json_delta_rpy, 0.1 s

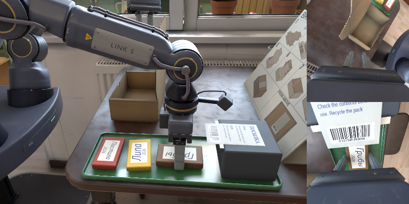R 622 -170 20, -1 0 -100, 1 -100 0, 63. L 481 265 189, 8 -42 -90, -87 -47 14, 27. Base. Camera 630 -631 410, -12 87 -48, 99 13 -3

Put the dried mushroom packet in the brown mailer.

{"right": {"position": {"x": -1.0, "y": 1.0, "z": 19.1}, "rotation": {"roll": -0.1, "pitch": 0.1, "yaw": 0.4}, "grip": 0.51}}
